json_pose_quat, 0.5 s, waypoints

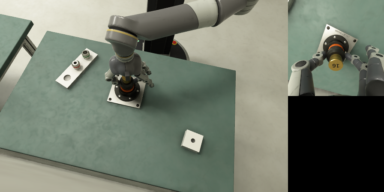R 577 -196 97, 0 0 -100, -19 98 0, 54, tips 0 -40 176, 30 98 176, 0 37 178, -30 99 175. Camera 934 -148 765, -40 3 -92, -2 100 5
{"arm": {"position": [0.577, -0.196, 0.097], "rotation": [0.002, 0.094, -0.996, 0.001], "gripper": 0.054, "thumb": [0.000, -0.040, 0.176], "index": [0.030, 0.098, 0.176], "middle": [0.000, 0.037, 0.178], "ring": [-0.030, 0.099, 0.175]}}

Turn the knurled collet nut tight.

{"arm": {"position": [0.576, -0.197, 0.097], "rotation": [0.001, 0.507, -0.862, 0.001], "gripper": 0.062, "thumb": [0.000, -0.044, 0.176], "index": [0.030, 0.110, 0.169], "middle": [0.000, 0.042, 0.178], "ring": [-0.030, 0.110, 0.168]}}
